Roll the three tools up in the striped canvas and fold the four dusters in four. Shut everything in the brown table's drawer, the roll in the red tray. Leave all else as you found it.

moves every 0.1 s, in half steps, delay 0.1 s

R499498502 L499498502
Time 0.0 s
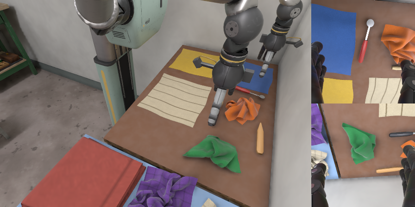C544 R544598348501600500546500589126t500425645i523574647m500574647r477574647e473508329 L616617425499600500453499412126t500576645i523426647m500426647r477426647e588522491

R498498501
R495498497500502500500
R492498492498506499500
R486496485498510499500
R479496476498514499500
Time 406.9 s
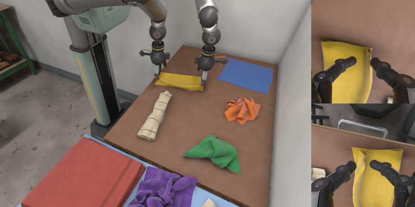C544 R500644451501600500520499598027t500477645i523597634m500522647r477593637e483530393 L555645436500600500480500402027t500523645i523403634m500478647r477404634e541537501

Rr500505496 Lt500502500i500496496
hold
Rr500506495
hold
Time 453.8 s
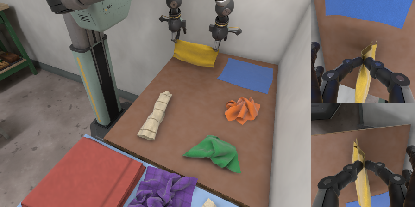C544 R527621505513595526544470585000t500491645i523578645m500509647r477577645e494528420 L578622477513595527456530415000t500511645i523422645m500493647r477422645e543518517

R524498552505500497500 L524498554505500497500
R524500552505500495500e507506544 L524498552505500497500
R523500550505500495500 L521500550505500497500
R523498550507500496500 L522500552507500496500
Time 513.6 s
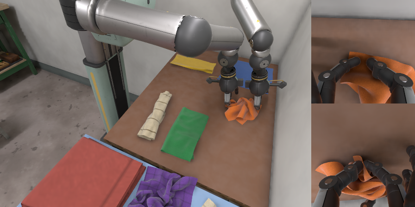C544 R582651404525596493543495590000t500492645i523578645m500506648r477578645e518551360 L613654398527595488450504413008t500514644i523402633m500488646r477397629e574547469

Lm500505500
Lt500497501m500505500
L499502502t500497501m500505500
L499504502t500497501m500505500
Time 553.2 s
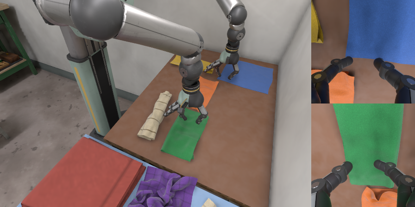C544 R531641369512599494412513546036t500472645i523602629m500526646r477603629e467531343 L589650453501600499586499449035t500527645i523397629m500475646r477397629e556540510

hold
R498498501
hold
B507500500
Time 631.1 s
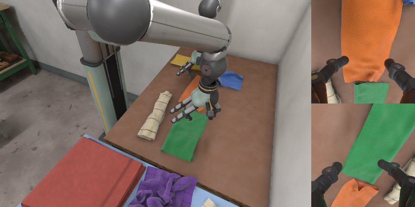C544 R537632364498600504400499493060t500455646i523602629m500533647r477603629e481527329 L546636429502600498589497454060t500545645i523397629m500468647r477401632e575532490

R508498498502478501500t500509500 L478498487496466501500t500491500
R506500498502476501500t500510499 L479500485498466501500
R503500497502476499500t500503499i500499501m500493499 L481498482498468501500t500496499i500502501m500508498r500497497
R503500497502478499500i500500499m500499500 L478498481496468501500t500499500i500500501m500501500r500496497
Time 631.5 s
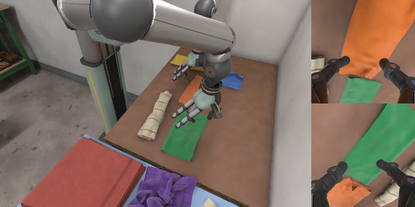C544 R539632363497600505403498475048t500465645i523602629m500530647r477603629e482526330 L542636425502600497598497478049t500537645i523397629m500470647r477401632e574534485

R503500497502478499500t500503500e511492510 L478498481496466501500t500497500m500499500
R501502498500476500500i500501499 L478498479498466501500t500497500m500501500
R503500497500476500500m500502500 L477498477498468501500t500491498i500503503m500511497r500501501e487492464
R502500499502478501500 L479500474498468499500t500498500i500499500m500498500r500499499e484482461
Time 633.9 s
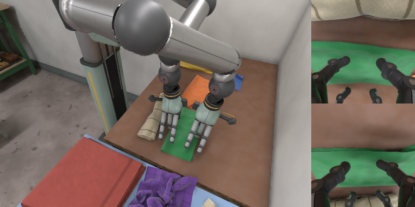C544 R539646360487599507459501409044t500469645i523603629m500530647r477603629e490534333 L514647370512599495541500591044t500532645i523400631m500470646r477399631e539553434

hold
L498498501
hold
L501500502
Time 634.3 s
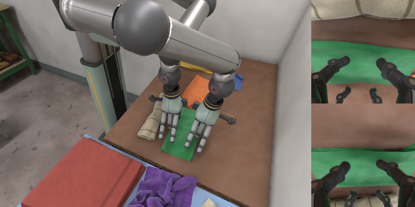C544 R538646360487599507459501409044t500469645i523603629m500530647r477603629e490534333 L514647370512599494541500591044t500532645i523400631m500470646r477399631e539554434

R499504504 L499504504
R499508504 L499508504
R497512505 L499512502e496518499
R497514505 L499516502e496524501
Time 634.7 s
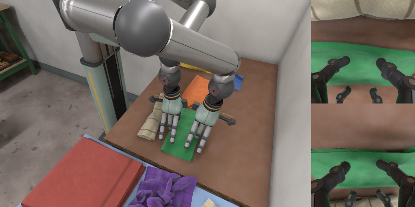C544 R538648361487599507459501409044t500469645i523603629m500530647r477603629e490535333 L515649370512599494541500591044t500532645i523400631m500470646r477399631e539555434

R497516505 L497518503e496522501
R497514505 L497514505e495514497
R497510505 L499510502e496512499
R499506504 Le498510501
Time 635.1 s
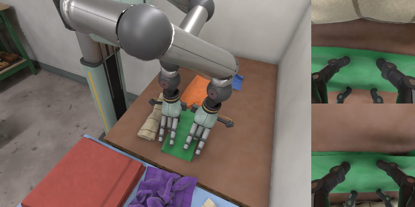C544 R538651361487599507459501409044t500469645i523603629m500530647r477603629e491537334 L514652370512599495541500591044t500532645i523400631m500470646r477399631e539559434

hold
hold
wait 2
L499500504
R499502502 L501502504
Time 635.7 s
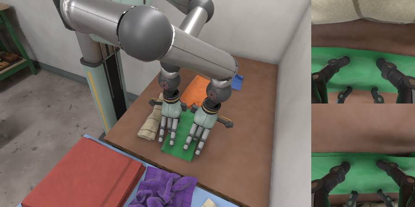C544 R538652361487599507459501409044t500469645i523603629m500530647r477603629e491538334 L514653370512599494541500591044t500532645i523400631m500470646r477399631e539560434

R499504502 L501504502
R499504502 L501504502
R497504503 L499504502
hold
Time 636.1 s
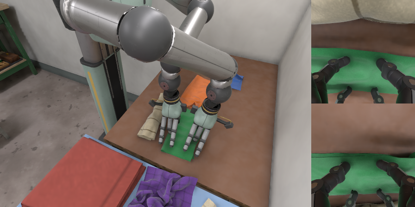C544 R538653361487599506459501409044t500469645i523603629m500530647r477603629e491538334 L514654370512599494541500591044t500532645i523400631m500470646r477399631e539560435

Lm500500501
R499506502
hold
Rt500499500 L501504502
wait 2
Rt500503500m500497500 Lt500496500i500498498m500503501r500498498
R497504503t500505500m500495500 Lt500495500m500505500
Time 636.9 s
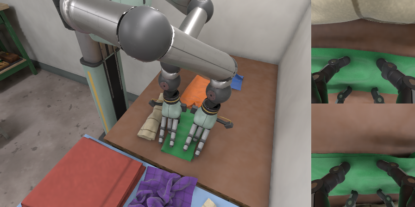C544 R538653361487599506459501409044t500469645i523603629m500530646r477603629e491538334 L514654370512599494542500591044t500532645i523400631m500471646r477399631e539560435

hold
Rt500505500 Lt500495500m500505500
Rt500505500m500496500 L499502504t500495500m500504500
R498504501m500496500 Lt500495500m500504500
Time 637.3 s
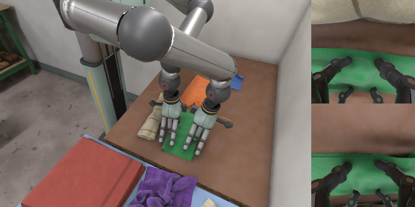C544 R538653362487599507459501409037t500472645i523603629m500527646r477603629e491538334 L514654370512599494541500591036t500528645i523400632m500474646r477399631e538560435

Rt500505500 Lt500495500m500504500
Rm500496500 L501504502t500495500m500504501
Rt500504500m500496500 Lt500495500m500504501
Rt500504500 Lt500495500m500504500
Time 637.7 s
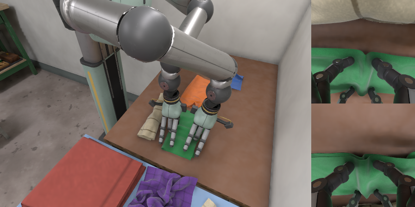C544 R538653362487599507459501409029t500476645i523603629m500523646r477603629e491538334 L514654370512599494542500591028t500523645i523400632m500478646r477399631e538560435

Rt500504500m500496500 Lt500495500m500505500
Rt500504501 Lt500495500m500505500
Rt500504501m500497501 L499502502t500495500
Rt500504500m500497501 Lt500495500m500504500
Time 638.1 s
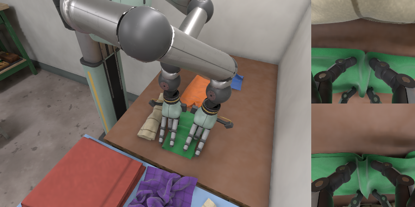C544 R538653362488599507459501409022t500480645i523603629m500520646r477603629e491538334 L514654370512599494542500591018t500519645i523400632m500483646r477399631e538560435

Rt500505500m500496501 L499504502t500495500m500504500
Rt500506500m500495500 Lt500495500m500504500
Rm500495500 Lt500495500m500504500
Rt500505500m500495500 Lt500495500m500504500
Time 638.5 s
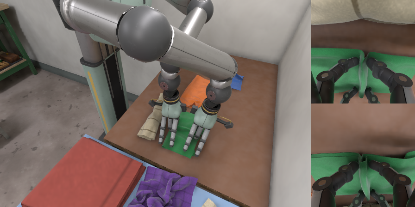C544 R538653361488599507459501409014t500484645i523603629m500516647r477603629e491538334 L514654370512599494542500591010t500514645i523400632m500486646r477399631e538560434

Rt500505500m500495500 Lt500495500m500504500
Rt500505500m500495500 Lt500495500m500504500
Rt500505500m500495500 L501504502t500495500m500504500
R496504501t500505500m500494500 Lt500497499m500504499r500498498
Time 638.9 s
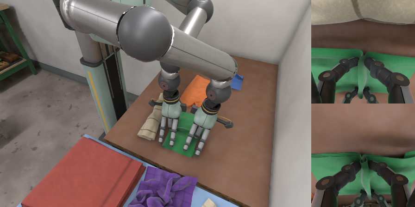C544 R538652361487599507459501409007t500489645i523603629m500513647r477603629e491538334 L514653370512599494542500591005t500510645i523400632m500488647r477399631e538560434

Rt500503499i500499501m500494498 L501504502t500492496i500499499m500513495r500501500
Rt500509496i500495504m500485494r500497502 Lt500487493i500503502m500521490r500503503
R497504503t500515493i500494505m500477489r500494505 L499502502t500485493i500506505m500523489r500506505
Rt500516492i500494505m500476488r500494505 Li500506505r500506504
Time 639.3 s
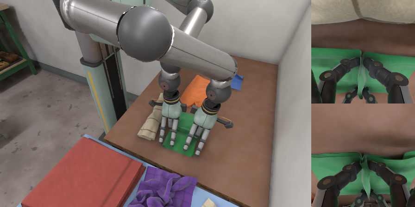C544 R538652361487599507459501409003t500490645i523600631m500511647r477601631e491538334 L514654370512599494542500591001t500508644i523404635m500490646r477403634e538560434

Ri500494505r500494505 L499502502i500504503r500506504
Ri500494505r500494505 Li500504502r500505503
R497504503i500493505r500493505 L499504502i500503502r500507504
Ri500493504r500493505 Li500503502r500507504
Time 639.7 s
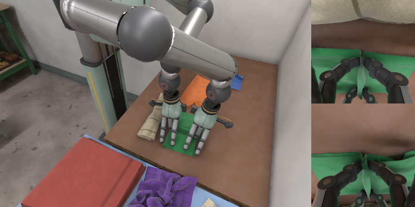C544 R538653361487599506459501409002t500491645i523594637m500510646r477594636e491538334 L514654370512599494541500591001t500508645i523410639m500490646r477410639e538560434

Ri500494504r500496503 Li500505503r500507504
R498506501i500494504r500496503 Li500504502r500507504
Ri500493504r500498501
Ri500496502r500499500 Li500503501r500504502
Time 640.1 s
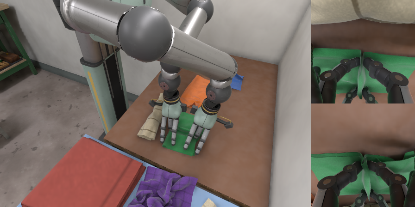C544 R538653361487599507459501409001t500491644i523586641m500510646r477588640e491538334 L514654370512599494541500591001t500508645i523415642m500490646r477418643e538560434

R496504501 Li500504502
Ri500498501 Li500505502
Ri500497501 Li500505502r500501500
Rr500505497 Lr500501500
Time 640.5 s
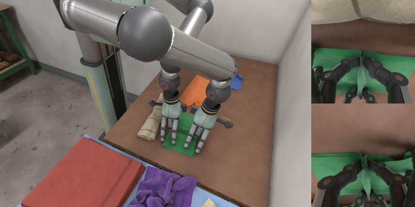C544 R538653361487599507459501409001t500491644i523582643m500510646r477583643e491538334 L514654370512599494541500591001t500508645i523419644m500490646r477421645e538560434

Li500503501r500501500
Ri500497501
Ri500498501
hold
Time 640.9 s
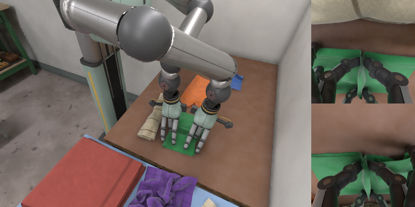C544 R538653361487599507459501409001t500491644i523578645m500510646r477588641e491538334 L514654370512599494541500591001t500508645i523423645m500490646r477422645e538560434

hold
R499500502 L499500502
R499496502 L499494502
R499490502 L499488502
R499484502 L499482502
R499480502 L499480504e501480498
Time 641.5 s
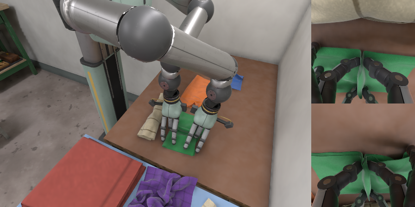C544 R538652361487599507459501409001t500491644i523578645m500510646r477588641e491538334 L514653370512599494541500591001t500508645i523423645m500490646r477422645e539560435

R499478502 L499480504e498478494
R499482502 L501484502e499484496
R499490502 L499490502
L499494502
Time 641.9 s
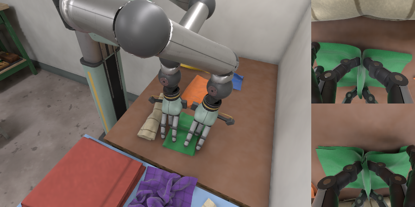C544 R538648361487599506459501409001t500491644i523578645m500510646r477588641e490535333 L514649370512599494541500591001t500508645i523423645m500490646r477422645e539556434

R501496502
hold
hold
hold
R499486502498500501500 L499484502e499484498
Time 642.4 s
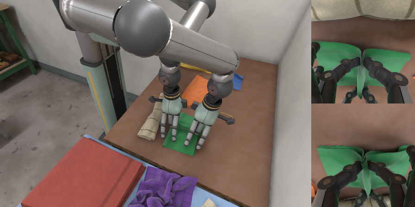C544 R538647361487599507459501409001t500491644i523578645m500510646r477588641e490535333 L514648370512599494541500591001t500508645i523423645m500490646r477422645e539555434

R499470502496500501500 L499468502498500501500e504462499
R498452501494500502500 L499452502494500502500e511440503
R496442499493500504500 L497442503492500502500e515430509
R495436497491500504500 L496436501490500503500e513436511
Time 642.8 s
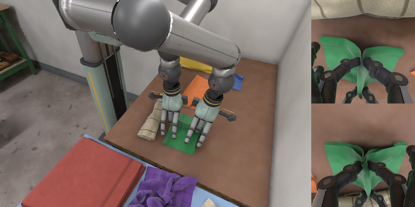C544 R538642361486599504459498409001t500491644i523578645m500510646r477588641e490531334 L514642370512599493542502591001t500508645i523423645m500490646r477422645e540548434

R492436494489502505500 L494438500489500505500e519452518
R488440485485502506500 L490442492487502507500
R484444477484502508500 L485446481486504508500
R480452472482504511500e507462521 L481452474484504508500
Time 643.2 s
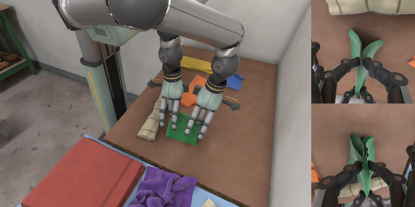C544 R536628359483599496458489410001t500491644i523578645m500510646r477588641e489522336 L513629368508598484542511590001t500508645i523423645m500490646r477422645e544536438

R477462469482504511500e509456527 L476462471482504509500
R474474465480502509500e511466526 L473476468480504511500
R472486464480502509500e514482521 L474488465480502511500e512528507
R471494458480502511500e517482525 L473494461480502509500
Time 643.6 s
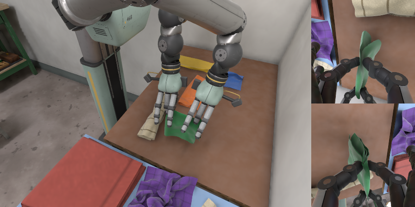C544 R531620351476596483457474413001t500491644i523578645m500510646r477588641e489514340 L508621361501596471543526586000t500508645i523423645m500490646r477422645e547535441

R471496454480502511500e517482527 L471498458480502509500
R471500454480502509500e515494519 L470504454480502509500
R472508456484500508500e515506511 L472508456482502509500
R478512464487500507500e514512505 L479512466487500507500
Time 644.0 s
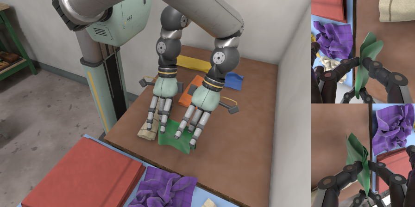C544 R525620341469590470458458419001t500492644i523578645m500510647r477588641e492510344 L502621351494590457542541581000t500508645i523423645m500490646r477422645e548541441

R485512475491500504500 L484514477491500504500
R491508490 L491508490
hold
hold
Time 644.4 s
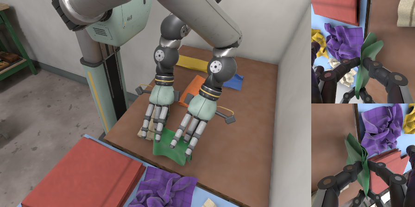C544 R521623334465587464460452422001t500492644i523578645m500510647r477588641e493512344 L499623344491587451540548578000t500508645i523423645m500490646r477422645e547545439

hold
hold
hold
hold
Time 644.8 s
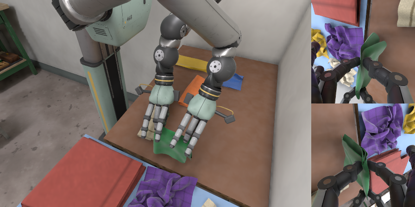C544 R521622334466587464460452422001t500492644i523578645m500510647r477588641e493512344 L498623345491587451540548578000t500508645i523423645m500490646r477422645e547545439

hold
L499498502
hold
hold
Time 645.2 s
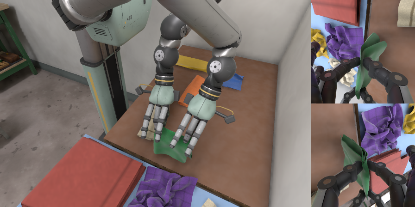C544 R521622334466587464460452422001t500492644i523578645m500510647r477588641e493512344 L499623345491587451540548578000t500508645i523423645m500490646r477422645e547545439

hold
hold
hold
hold
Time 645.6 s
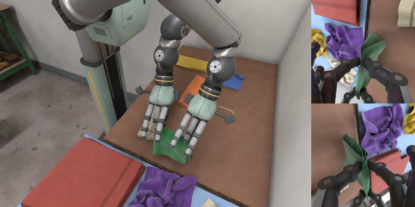C544 R521622334466587464460452422001t500492644i523578645m500510647r477588641e493512344 L499623345491587451540548578000t500508645i523423645m500490646r477422645e547545439

hold
hold
hold
hold
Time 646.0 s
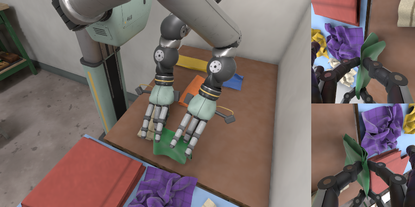C544 R521622334466587464460452422001t500492644i523578645m500510647r477588641e493512344 L498623345491587451540548578000t500508645i523423645m500490646r477422645e547545439

hold
hold
R504502509496500501500 L503502512498500501500
R509506518495500503500 L509508520495500503500
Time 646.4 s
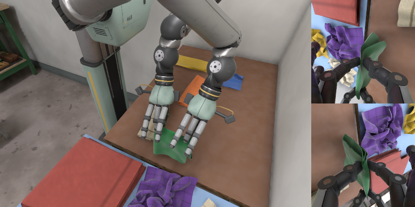C544 R521622334466587464460452422001t500492644i523578645m500510647r477588641e493512344 L498623345491587451540548578000t500508645i523423645m500490646r477422645e547545439

R516512531493500504500 L516514529493500504500
R520516536493500504500 L518520537493500504500
R517520535493500504500 L516522537495500503500
R515524535 L513526536496500501500
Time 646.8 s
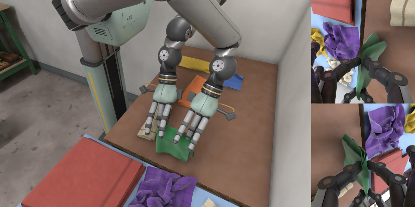C544 R524625339463584460461447425001t500492644i523578645m500510647r477588641e500515350 L502626350489584447539552576000t500508644i523423645m500489646r477422645e553549446

R515526533 L513528534498500501500
R514528531 L512528532
R516528529 L514530531
R516530529 L514530531
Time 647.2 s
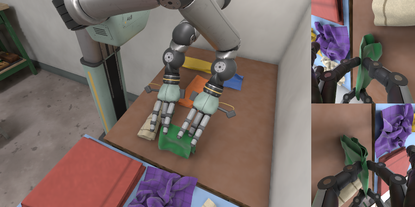C544 R528631346462583459461446426001t500492644i523578645m500510647r477588641e506521356 L505633357488583446539554575000t500508644i523423645m500489647r477422645e559553452

R514532529 L514530531e514514523
R514530529 L512532530502500499500e514514521
R514530529501500498500 L512532530e511514520
R514530529 L514530529
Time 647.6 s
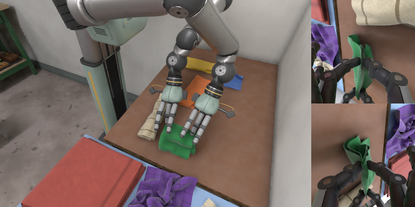C544 R531639353462583459461446426001t500492644i523578645m500510647r477588641e511527360 L508640363488584446539554575000t500508644i523423645m500489647r477422645e562557457

R514528529 L514528529
R515528533 L515528533
R517524533 L515524535
R517522535 L515522535
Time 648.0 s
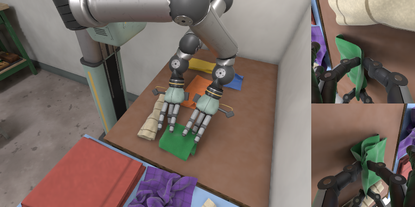C544 R534645359463584459461446425001t500492644i523578645m500510647r477588641e515533365 L511646369488584447539553575000t500508644i523423645m500489647r477422645e565560463

R514516529498498501500 L512518530498500501500
R509508520 L508510523
R503504512498500501500 L504504514
R499500504
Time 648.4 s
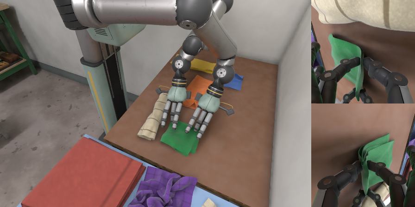C544 R538649365463583458462445425001t500492644i523578645m500510647r477588641e518538371 L515650375488583446538554575000t500508644i523423645m500489647r477422645e568563469

hold
hold
hold
hold
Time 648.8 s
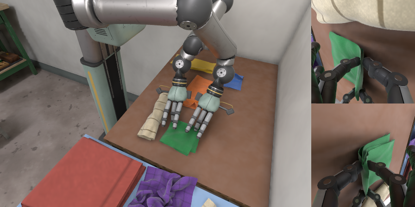C544 R538650365462583458462445426001t500492644i523578645m500510647r477588641e518538372 L515651376488583446539554575000t500508644i523423645m500489647r477422645e568563470

hold
Rt500512494i500502499m500479489r500502499 Lt500488494i500498499m500521490r500498499
Rt500503498i500511494m500490495r500507495 Lt500497497i500490495m500510495r500489495
Rt500492500i500520488m500504499r500507495 Lt500509500i500481490m500497499r500481489
Rt500487501m500509500r500512490 Lt500514500i500482489m500491500r500478485
Rt500486501i500513491m500511501 Lt500515501i500487491m500489501
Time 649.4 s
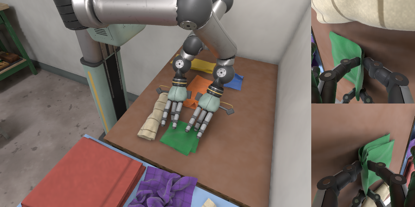C544 R538650365462583458462445426003t500490644i523587641m500510646r477592638e518538372 L515651376488583446539554575002t500509644i523414641m500490646r477413641e568563470

Rt500491501i500509493 Lt500510501i500494495m500491501
Rt500496500m500504500r500505496 Lt500504500i500491492m500496500
Rm500501500 Lt500501500m500499500
Rr500501499 Li500494494
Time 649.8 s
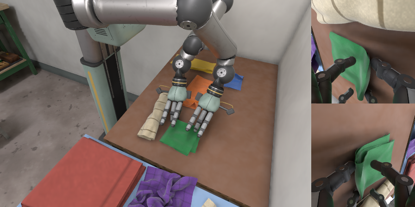C544 R538649365462583458462445426025t500478645i523602630m500521647r477601630e518538372 L515651376488583446539554575025t500522645i523403634m500480647r477398629e568563470

hold
R499498502502500499500 Li500497497
R501498504503500497500 L501498504503500497500i500498498
R502496506507500496500 L502496506507500496500
